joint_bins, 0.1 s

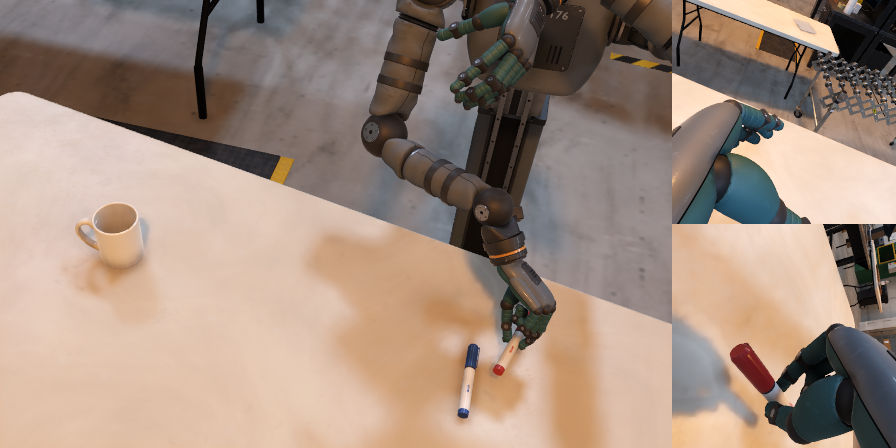R joints 34 10 -57 89 21 -55 -24, 476 72 55, 45 -11 -88, 28 96 2, 3, tips 16 34 124, 16 60 125, 6 44 67, -10 40 59, -21 40 53. L joints 107 16 -63 119 60 -92 141, 392 -112 499, 25 -79 -56, -94 -33 5, 96, tips 15 12 123, 21 -106 124, 4 -106 125, -13 -107 122, -28 -104 102. Torso joints 744. Camera 1306 -61 1120, -67 -14 -72, -25 97 4

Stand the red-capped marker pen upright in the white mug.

122 139 137 144 127 125 137 0 128 128 128 128 128 128 128 128 128 128 128 128 128 128 128 128 128 128 128 128 128 128 255 128 128 128 128 128 128 128 128 128 128 128 128 128 128 128 128
